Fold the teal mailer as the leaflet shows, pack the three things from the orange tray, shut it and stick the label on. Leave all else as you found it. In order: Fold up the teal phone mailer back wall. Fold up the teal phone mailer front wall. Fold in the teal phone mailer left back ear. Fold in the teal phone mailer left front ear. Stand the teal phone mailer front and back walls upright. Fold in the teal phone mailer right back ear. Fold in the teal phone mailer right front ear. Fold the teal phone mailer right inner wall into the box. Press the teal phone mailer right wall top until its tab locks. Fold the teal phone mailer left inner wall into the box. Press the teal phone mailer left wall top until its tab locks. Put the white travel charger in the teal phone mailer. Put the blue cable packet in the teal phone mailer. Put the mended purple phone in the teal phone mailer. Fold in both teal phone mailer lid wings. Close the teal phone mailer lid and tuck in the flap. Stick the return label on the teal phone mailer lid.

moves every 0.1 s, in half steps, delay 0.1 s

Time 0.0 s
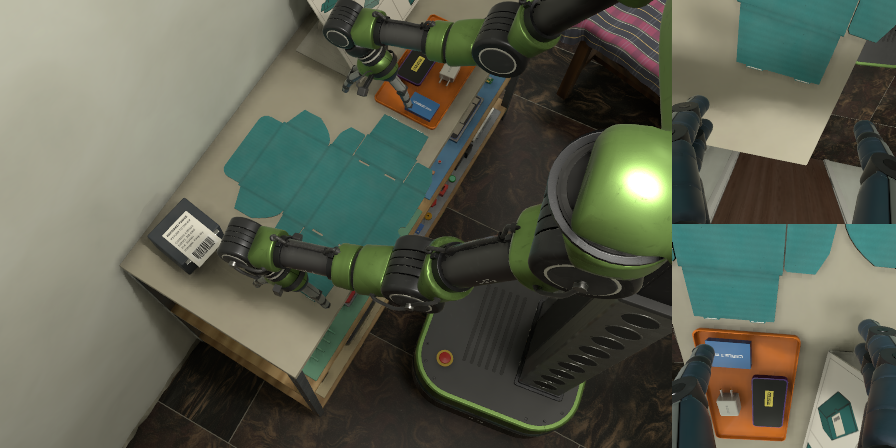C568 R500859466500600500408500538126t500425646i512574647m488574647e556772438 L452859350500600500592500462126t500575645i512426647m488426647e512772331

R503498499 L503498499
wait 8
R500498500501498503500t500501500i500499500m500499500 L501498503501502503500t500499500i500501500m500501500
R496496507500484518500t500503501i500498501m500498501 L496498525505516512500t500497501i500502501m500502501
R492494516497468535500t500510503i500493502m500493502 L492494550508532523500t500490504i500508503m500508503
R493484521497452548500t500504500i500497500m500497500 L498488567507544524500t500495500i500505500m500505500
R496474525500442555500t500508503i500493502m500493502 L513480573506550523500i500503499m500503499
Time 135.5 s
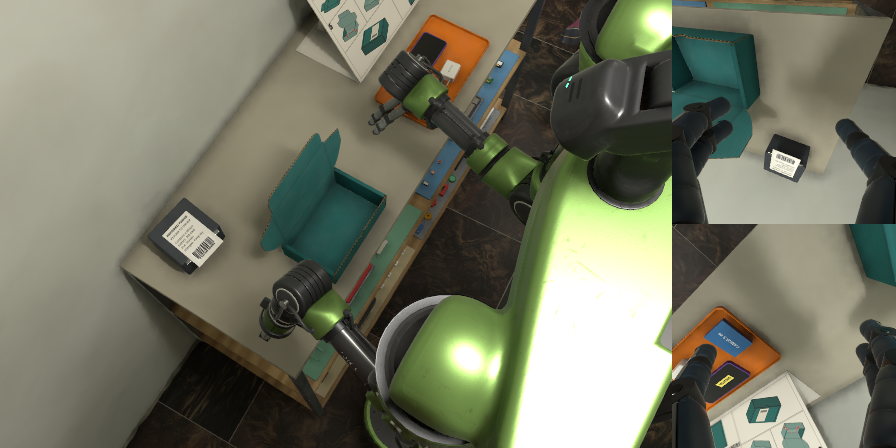C568 R516848448479597510409484462126t500432647i512575645m488575646e570793372 L451839338494591540443530424092t500555646i512446646m488446647e522792265

R546514567504528493500i500487501m500487501 Lt500495500i500505500m500505500
R546514567504528493500t500500497i500492500m500491500 Lt500495500i500506500m500505500
R548514568502526492500t500501499i500495500m500489500 Lt500495500m500505500
R546514567502526492500t500506500i500495500 Lt500495500i500505500m500505500
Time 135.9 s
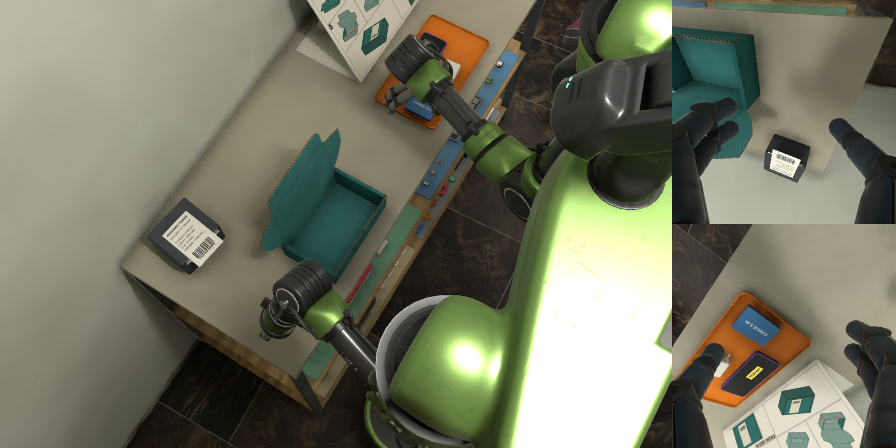C568 R523851459484598514404488476109t500437646i512562647m488562647e566793377 L451839338494591540443530424080t500550646i512452646m488452646e522792265

R546514567502526492500t500505500i500495500m500495500 Lt500495500i500505500m500505500
R546514567504528493500t500507500i500492500m500493500 Lt500495500i500505500m500505500
R546514567504528493500t500503500i500498500m500499500 Lt500495500i500505500m500505500
R546514567504528493500t500510501i500491501m500491501 Lt500495500i500505500m500505500
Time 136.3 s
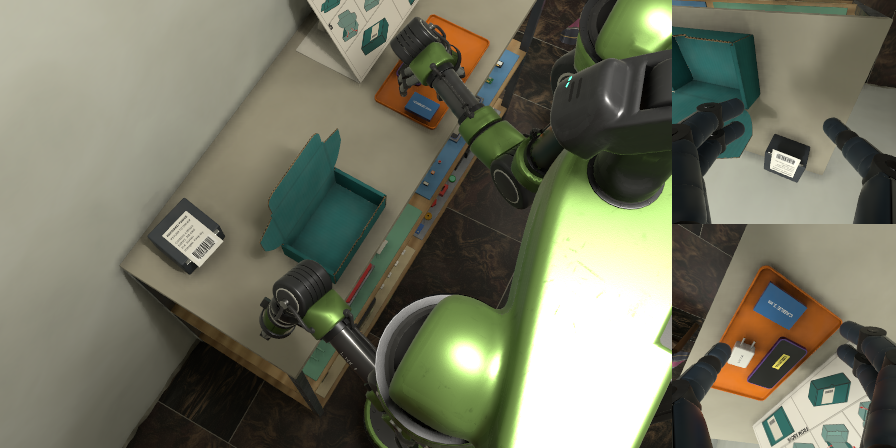C568 R530853470490598517401492490096t500443646i512556647m488555647e562792384 L451839338494591540443530424069t500544646i512458646m488457646e522792265

R546514567504526493500t500505500i500494500m500495500 Lt500495500i500505500m500505500
R546514567504526493500t500510500i500488500m500489500 Lt500495500i500505500m500505500
R548514568504526493500t500509499i500489499m500490499 Lt500495500i500505500m500505500
R547514566502528492500t500510500i500488500m500489500 Lt500495499
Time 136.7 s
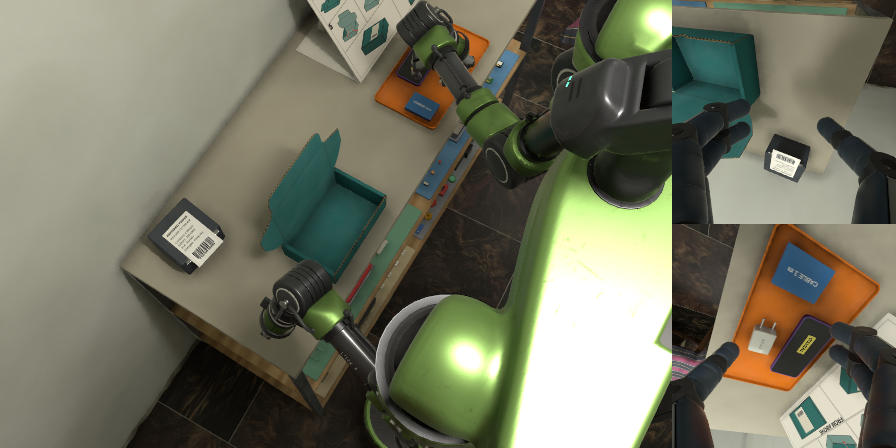C568 R538856481497598519400496504076t500453646i512545647m488546647e560790393 L451839338494591540443530424058t500538646i512463646m488463646e522792265

R547514566502528492500t500510500i500495500m500490500 Lt500486498i500511499m500511499
R545514565501526494500t500505500i500495500m500495500 Lt500497500i500503500m500503500
R534510547503520495500t500505500i500496500m500496500 Lt500502500i500499500m500499500
R522504527t500507498i500493499m500495499 Lt500506501m500496501
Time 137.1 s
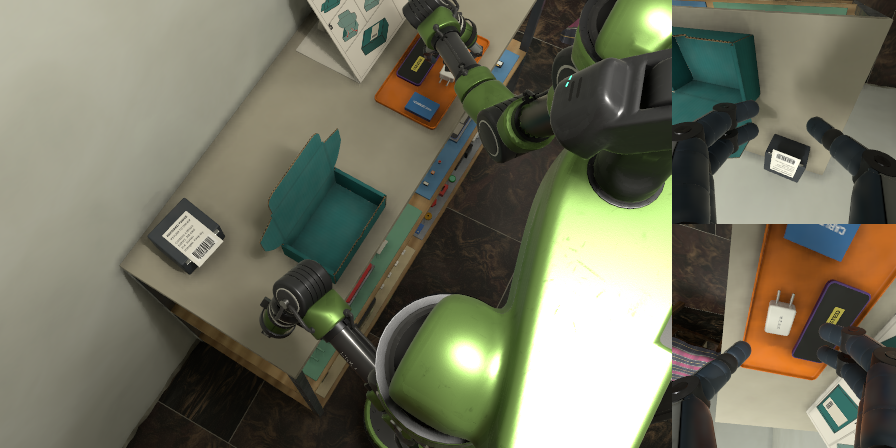C568 R544859491503598520402499518060t500461646i512538646m488538647e557786404 L451839338494591540443530424047t500532645i512468646m488468646e522792265

Rt500502500i500498500m500498500
Lm500499500
hold
Rt500499500
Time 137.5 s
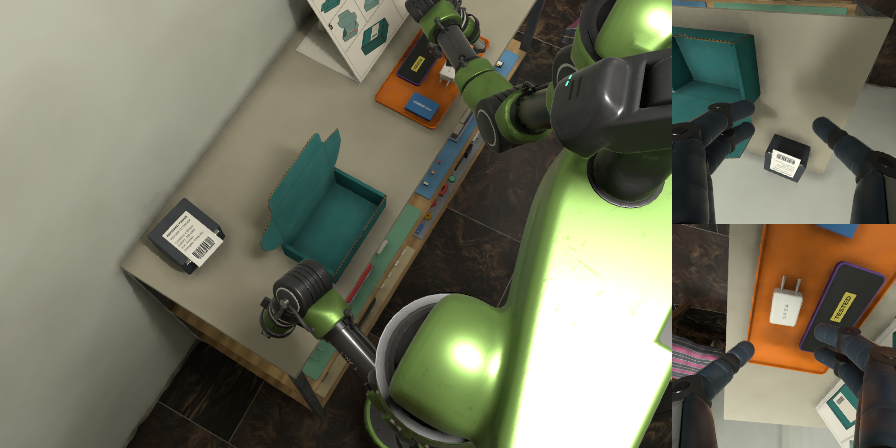C568 R546859492504598521402500520055t500463646i512536646m488536647e557785406 L451839338494591540443530424053t500535645i512466646m488466647e522792265

hold
hold
R497532501499526502500
R497564501499550502500
R497580501500554500500
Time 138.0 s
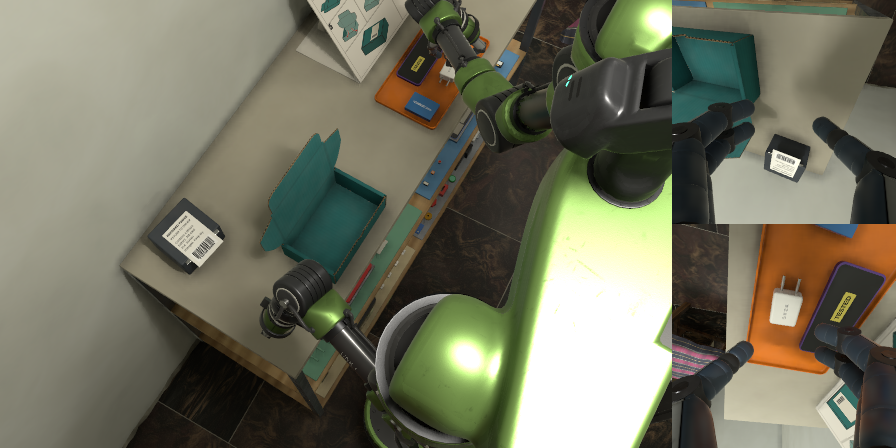C568 R545861493505598520403500525056t500463645i512536646m488536647e555784409 L451839338494591540443530424053t500535645i512465646m488466647e522792265

R498578499500542500500
R499568497
R500560496t500504500i500496500m500496500
R503540495t500512500i500488500m500488500
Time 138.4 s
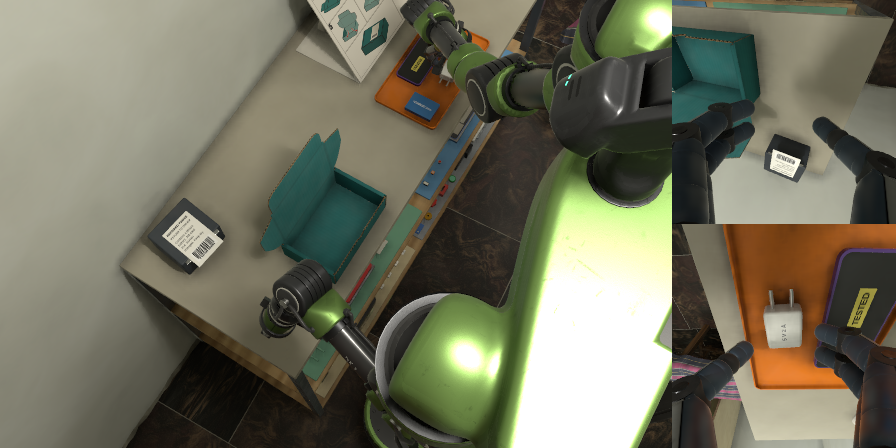C568 R545874493509598519411500546056t500463645i512536646m488536647e551776421 L451839338494591540443529424053t500535645i512465646m488466647e522792265

Rt500512500m500488500
Rt500512500i500488500m500488500
Rt500503499i500498499m500497499
Rt500506498i500496499m500495499
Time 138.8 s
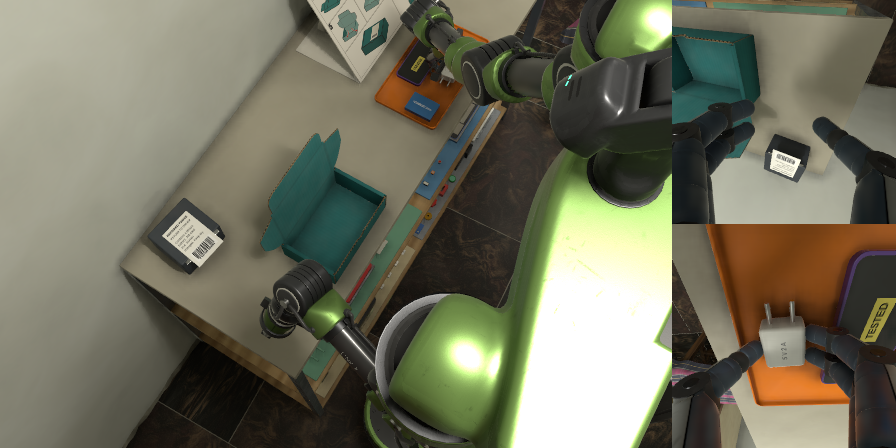C568 R545878493509598519411499546035t500473646i512526647m488526647e550774424 L451839338494591540443530424053t500535645i512465646m488466647e522792265

Rt500511496i500492497m500492497
Rt500513496i500491497m500491497
Ri500490497m500489497
Ri500490498
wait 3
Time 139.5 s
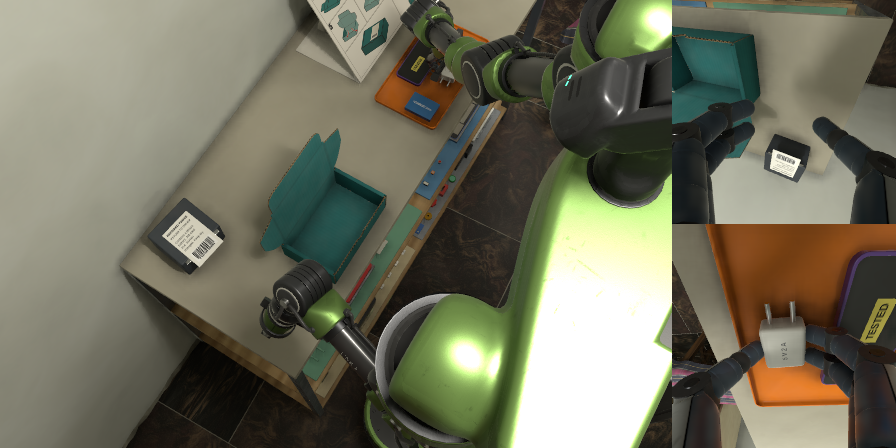C568 R545878493509598519411499546033t500475645i512525646m488525646e550774424 L451839338494591540443530424053t500535645i512465646m488466647e522792265

hold
R501468498
R498442495500498500500
R486432475501482503500
R470438450500460504500
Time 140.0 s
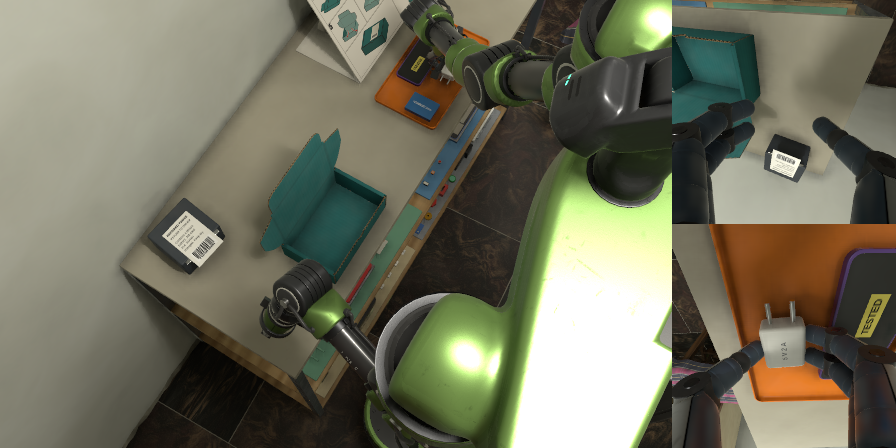C568 R545873493509598519411499546033t500475645i512525646m488525646e552779417 L451839338494592540443529424053t500535645i512465646m488466647e522792265

R458452426501442507500
R449462412501430507500
R445468407501424507500
R441470406502420510500
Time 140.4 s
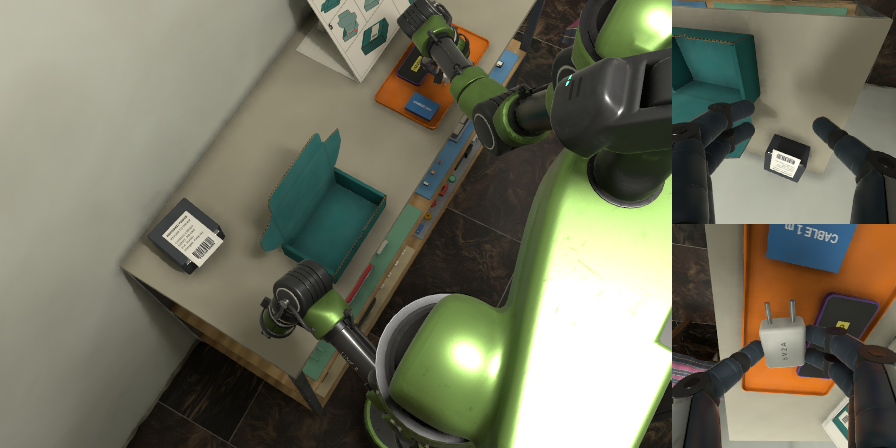C568 R538866483500598520402496518033t500475645i512525646m488525646e558789397 L451839338494591540443529424053t500535645i512465646m488466647e522792265

R441472406502418510500
R443472406502420510500
R442472408500420509500
R442472408500420509500
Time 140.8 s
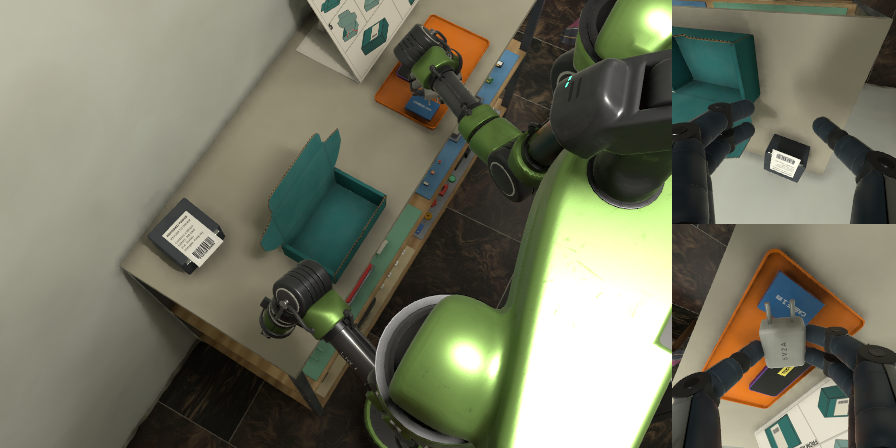C568 R529862468487598517404491475033t500475645i512525646m488525646e565793380 L451839338494591540443530424053t500535645i512465646m488466647e522792265

R441474410499420511500
R441476410501420512500
R441480410501420512500
R441482410501420512500
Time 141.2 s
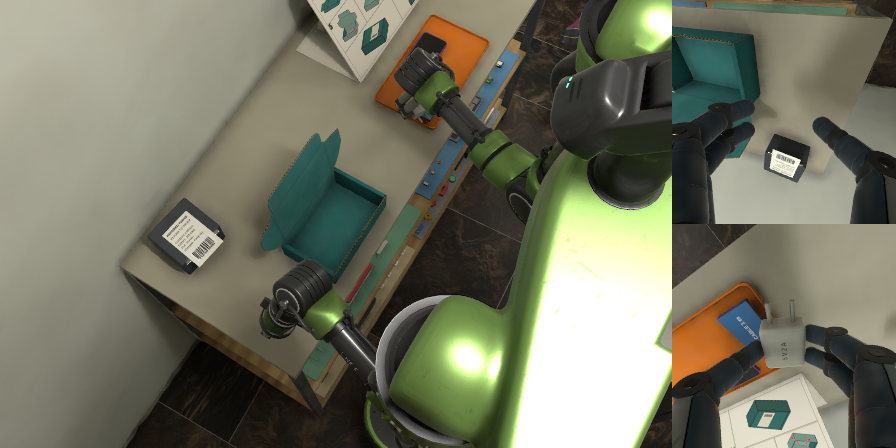C568 R519858454476597509423487437033t500475645i512525646m488525646e572793369 L451839338494591540443530424053t500535645i512465646m488466647e522792265

R441486410501420512500
R441488410501420512500
R440488412501420512500
R440488412499424511500
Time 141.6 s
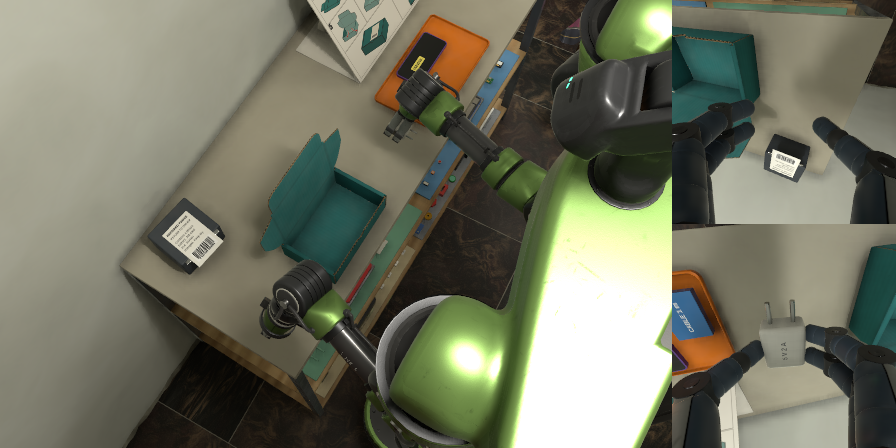C568 R509856440470595497458484411033t500475645i512525646m488525646e578793363 L451839338494591540443530424053t500535645i512465646m488466647e522792265

R440490409500434509500
R436494407501446507500
R433500404502466505500
R433502401502482501500
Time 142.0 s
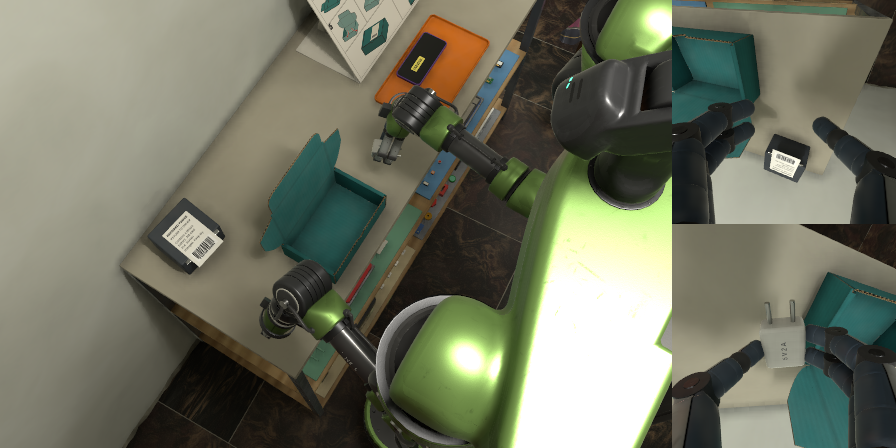C568 R499854426469594486492483402033t500475645i512525646m488525646e582792362 L451839338494591540443530424053t500535645i512465646m488466647e522792265

R432504398503492499500
R432506398503498499500
R432506398503500499500
R431508400503500499500
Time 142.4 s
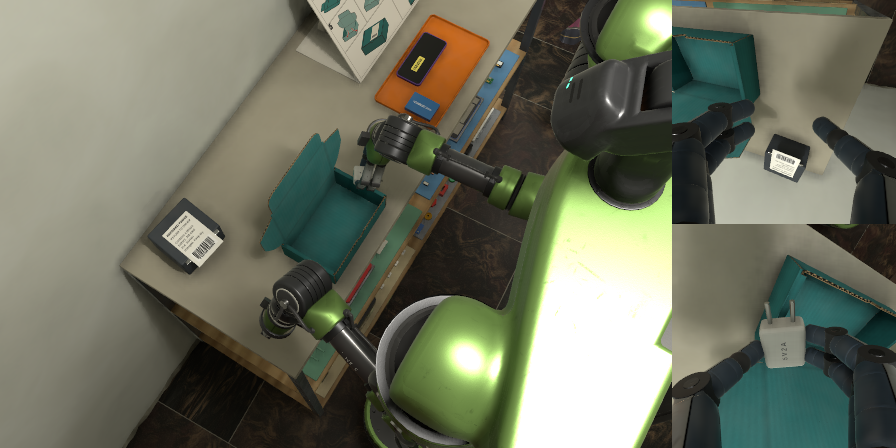C568 R488855410470595487497485401033t500475645i512525646m488525646e583792366 L451839338494591540443530424053t500535645i512465646m488466647e522792265

R431506400503500499500
R429506399503500499500
R432506398504500497500
R433510404504500497500
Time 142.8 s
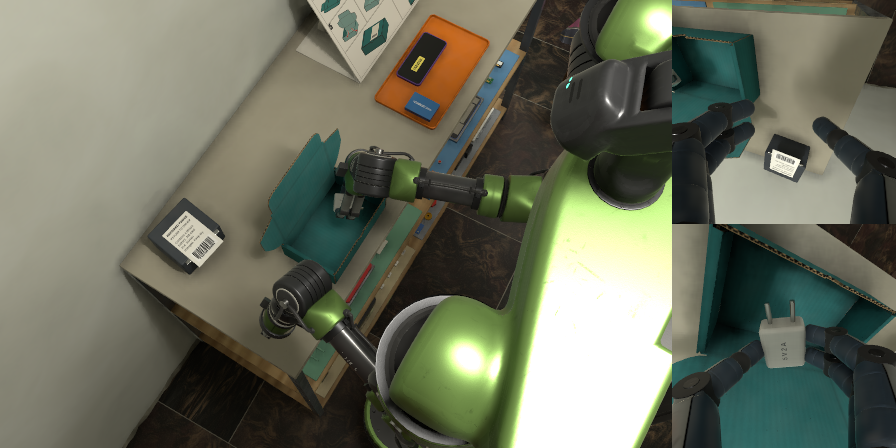C568 R477857395471595489497487401033t500475645i512525646m488525646e577793370 L451839338494591540443530424053t500535645i512465646m488466647e522792265

R453530427508500493500
R473556456514500491500
R490576481517500489500
R498582492519500490500
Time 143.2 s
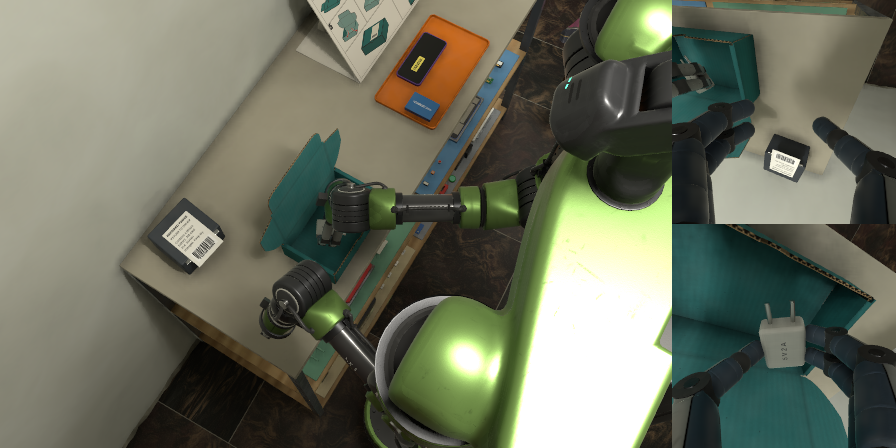C568 R470862384474596494496493400033t500475645i512525646m488525646e568793371 L451839338494591540443530424053t500535645i512465646m488466647e522792265

R499572497514498491500
R503558499
R503546499
R503538499
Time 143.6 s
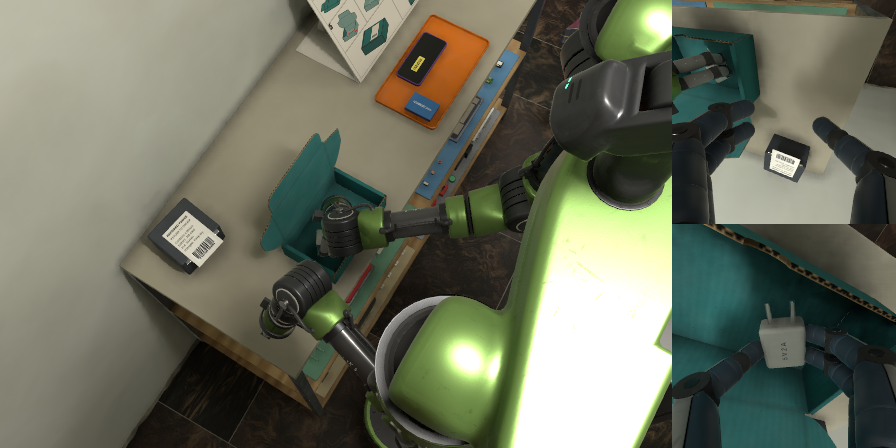C568 R470874384479598501496500400033t500475645i512525646m488525646e563793370 L451839338494591540443530424053t500535645i512465646m488466647e522792265

R503526499
hold
hold
hold
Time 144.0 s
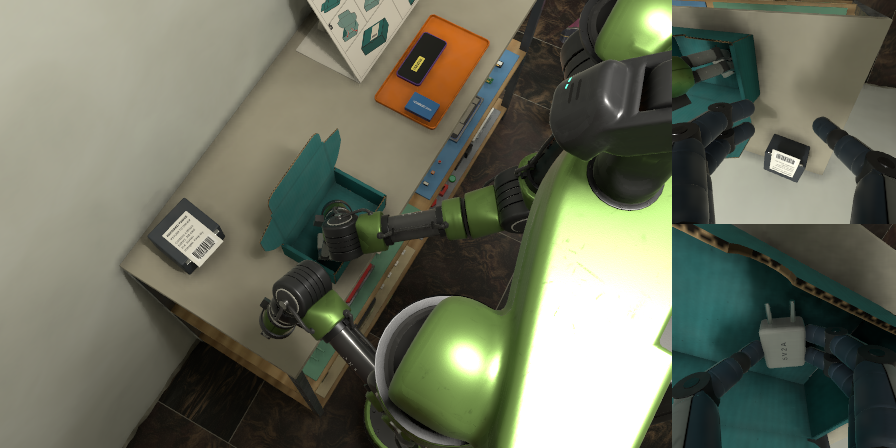C568 R470878384479598501497500400033t500475645i512525646m488525646e562793370 L451839338494591540443530424053t500535645i512465646m488466647e522792265

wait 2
R502500501
hold
R501500503
hold
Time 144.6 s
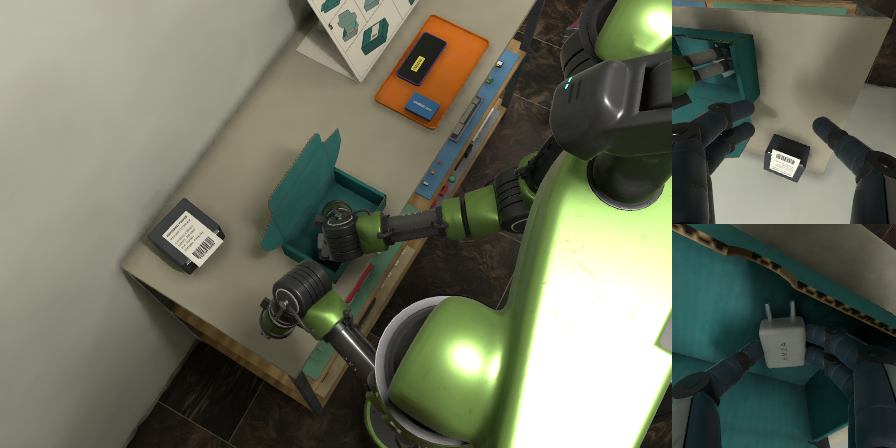C568 R470878384479598501497500400033t500475645i512525646m488525646e562793370 L451839338494591540443530424053t500535645i512465646m488466647e522792265

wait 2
Rt500509498i500492498m500493498
Rt500503499i500497499m500497499
Rt500499500i500501500m500501500
Rt500498500i500502500m500502500
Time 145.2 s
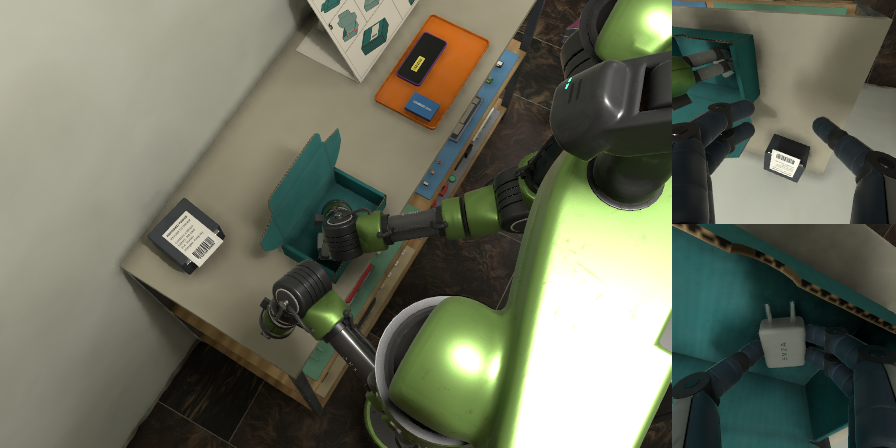C568 R470878384479598501497500400034t500474645i512525646m488525646e561793370 L451839338494591540443530424053t500535645i512465646m488466647e522792265

Rt500497500i500503500m500503500
Rt500496500i500504500m500504500
Rt500495500i500505500m500505500
hold
Rt500497500m500503500
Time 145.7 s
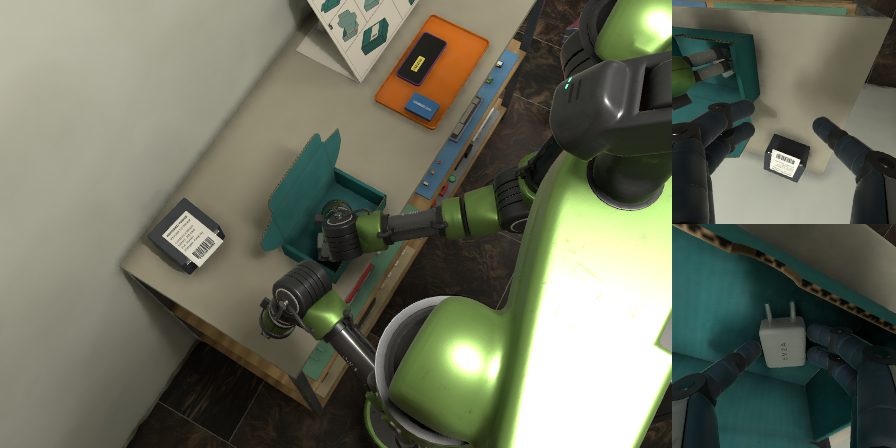C568 R470878384479598501497500400045t500469645i512530646m488530646e562793370 L451839338494591540443530424053t500535645i512465646m488466647e522792265

hold
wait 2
R501496498
R501472498
R503444499499500502500
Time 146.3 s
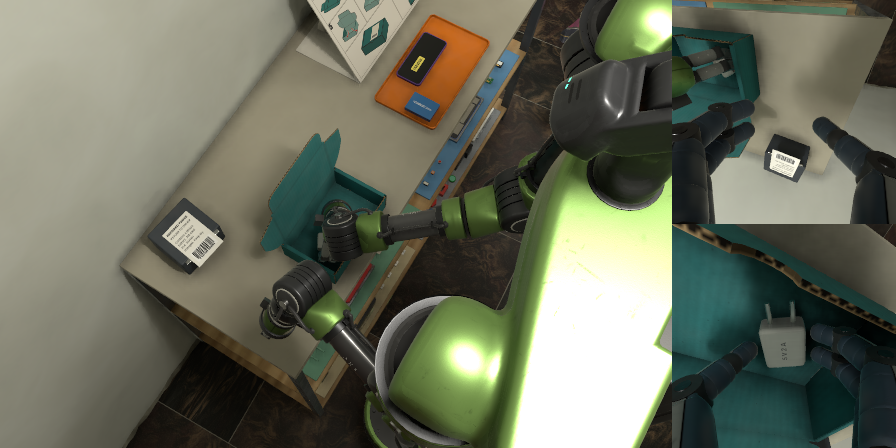C568 R470877384479598501497500400048t500467645i512532646m488532646e562793370 L451839338494591540443530424053t500535645i512465646m488466647e522792265

R503404499489500508500
R508382506479500514500
R527394535476500515500
R552424568480500512500
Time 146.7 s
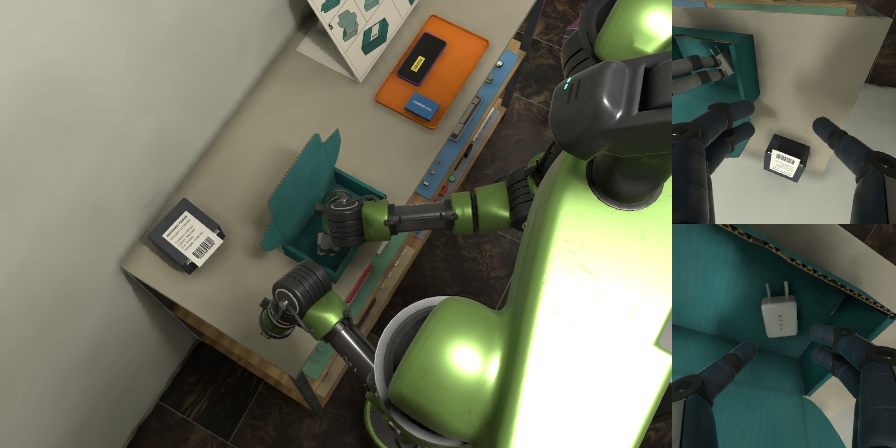C568 R470862385474596493497492400048t500467645i512532646m488532646e570793371 L451839338494591540443530424053t500535645i512465646m488466647e522792265

R572456599
R583474617493500505500
R588484624495500504500
R592488626495502504500
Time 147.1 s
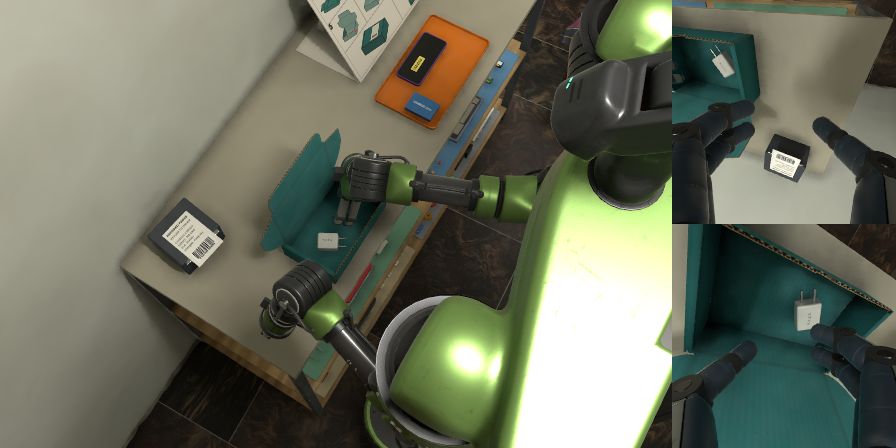C568 R482856401471595487497485401048t500467645i512532646m488532646e580793368 L451839338494591540443530424053t500535645i512465646m488466647e522792265

R593490624
R593490624498502504500t500498500i500502500m500502500
R592490626500508500500
R591492627502518496500t500496500i500505500m500504500
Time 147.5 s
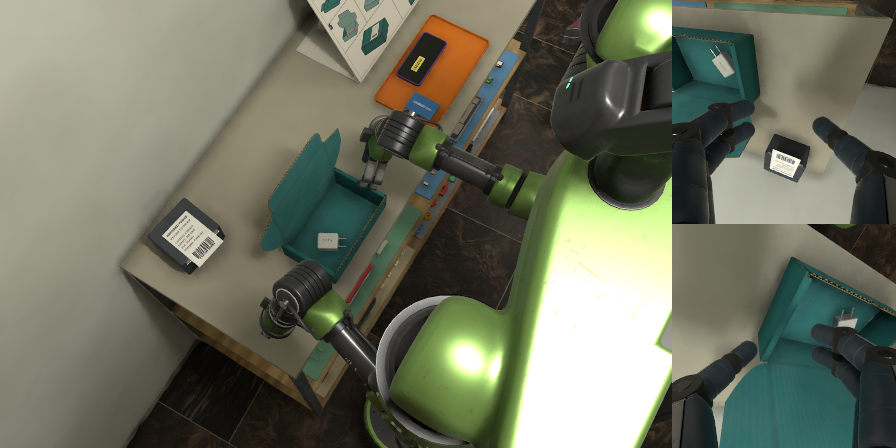C568 R496855421469594485496483402050t500466645i512533646m488533646e583792362 L451839338494591540443530424053t500535645i512465646m488466647e522792265

R589494627506532492500t500496500i500505500m500504500
R586496627509542487500t500496500m500504500
R585498626511550483500t500494500i500505500m500506500
R583500625512554482500t500496500m500504500
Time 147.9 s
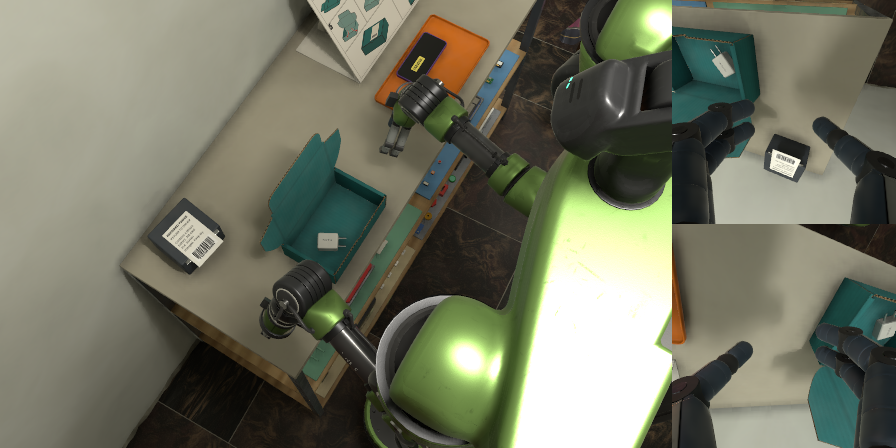C568 R509854441471596493477486404060t500461645i512538646m488538646e578793363 L451839338494591540443530424053t500535645i512465646m488466647e522792265

R581510620512552482500t500496500i500504500m500504500
R577518615512550482500
R572528611511548483500
R566534601510544485500
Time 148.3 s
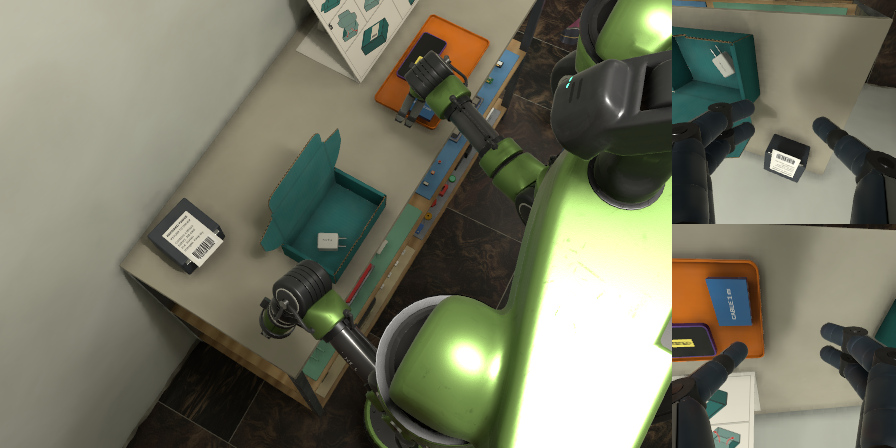C568 R522856460480598505451494413067t500457645i512541646m488541646e571793370 L451839338494591540443530424053t500535645i512465646m488466647e522792265

R547526573508532489500
R528516542
hold
hold
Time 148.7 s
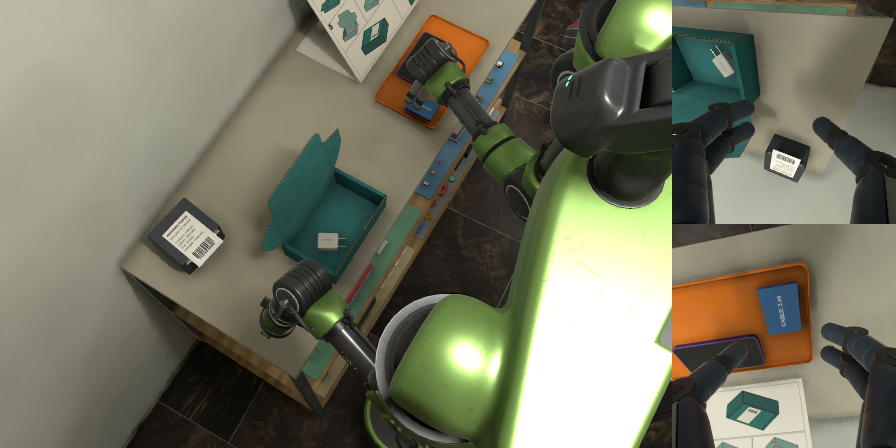C568 R528860469485598510440499420067t500457645i512541646m488541646e568793375 L451839338494591540443530424053t500535645i512465646m488466647e522792265

hold
hold
hold
hold
hold
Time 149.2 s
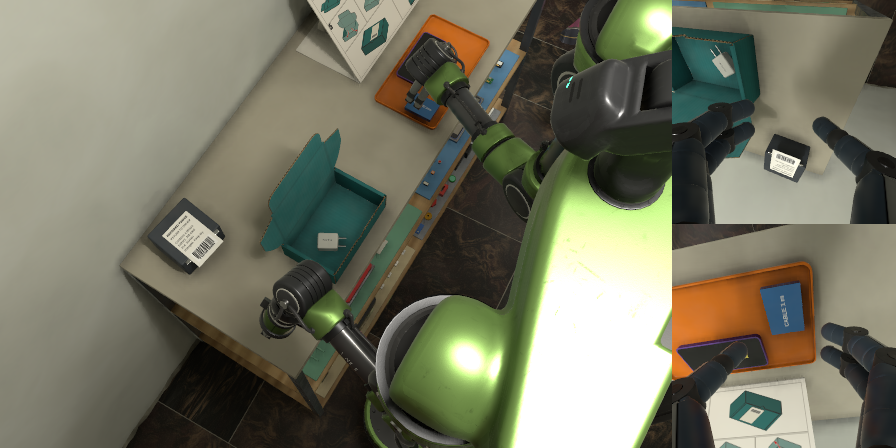C568 R528860469486598511440500420067t500457645i512541646m488541646e568793375 L451839338494591540443530424053t500535645i512465646m488466647e522792265

R499498497
hold
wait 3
R503536504500492500500t500503500i500498500m500498500
R505572507500484500500t500507500i500495500m500495500
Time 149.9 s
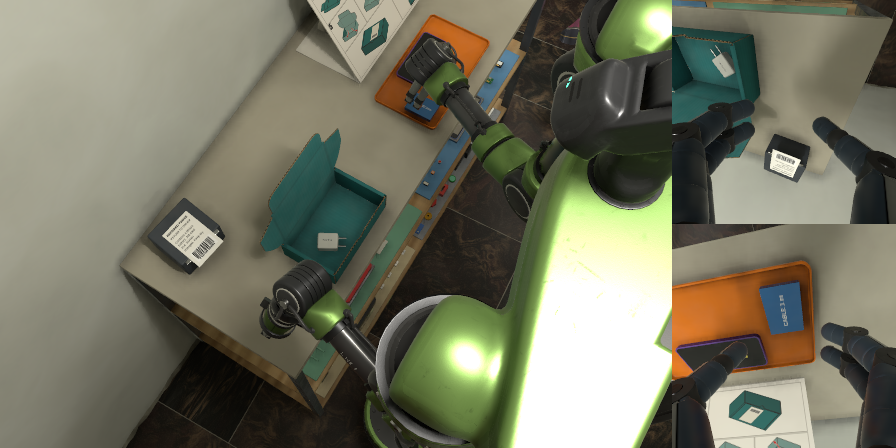C568 R527860469486598511440500420067t500457645i512541646m488541646e568793375 L451839338494591540443530424053t500535645i512465646m488466647e522792265

R506592506500484500500t500503500i500498500m500498500
R504584502t500508500i500494500m500494500
R502562501t500499500i500500501m500500501
R504540502i500501500m500501500
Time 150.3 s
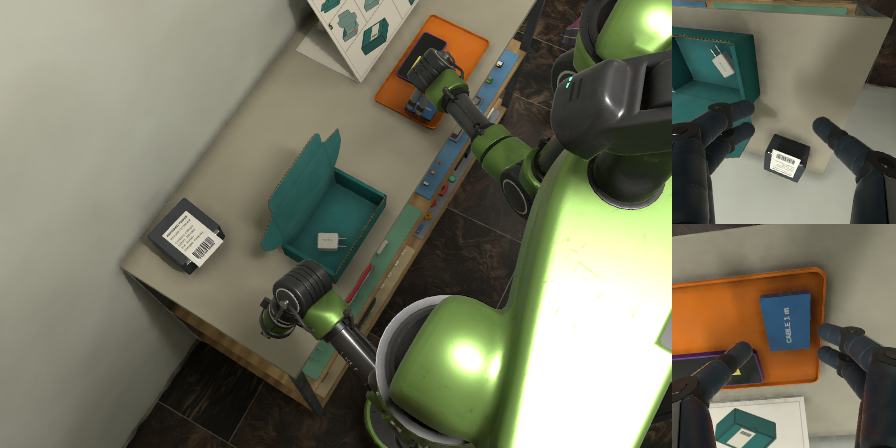C568 R528873470485598509446500416056t500464645i512537646m488537646e566793378 L451839338494591540443530424053t500535645i512465646m488466647e522792265

R507522508i500502500m500502500
R510512510
R509510509
R504512505
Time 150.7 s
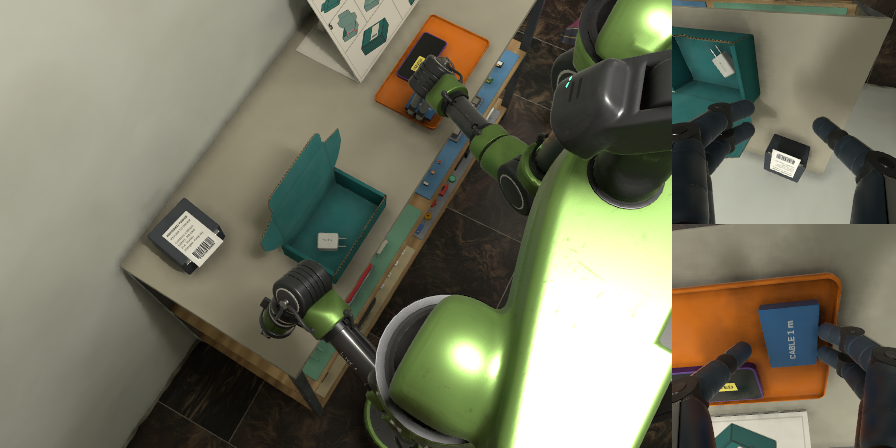C568 R529877472485598510446500416061t500461645i512539647m488538647e566793380 L451839338494591540443530424053t500535645i512465646m488466647e522792265

hold
hold
hold
Rt500504500i500496500m500496500
Rt500512500i500488500m500488500
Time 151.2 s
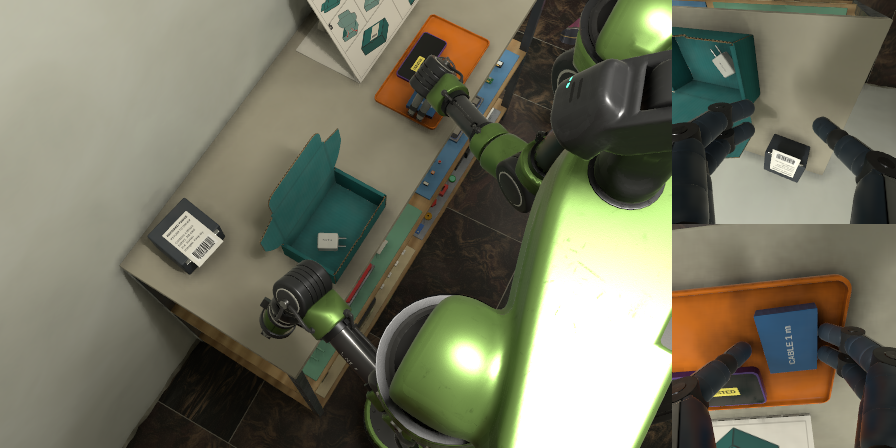C568 R529878472485598510446500416061t500461645i512539646m488539647e565793381 L451839338494591540443530424053t500535645i512465646m488466647e522792265

Rm500488500
Rt500501500i500499500m500499500
Rt500503499i500499500m500498499
Rt500508498i500495499m500494498
Rt500513497i500492499m500490498
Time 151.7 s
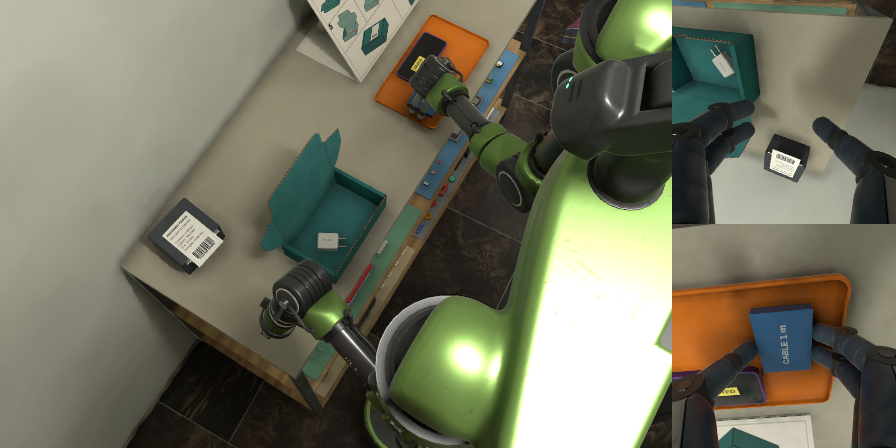C568 R529878472485598509446500416047t500469645i512533646m488532646e565793381 L451839338494591540443530424053t500535645i512465646m488466647e522792265

hold
Rt500512497i500489498m500488498
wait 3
R501470498
R499440493500496500500
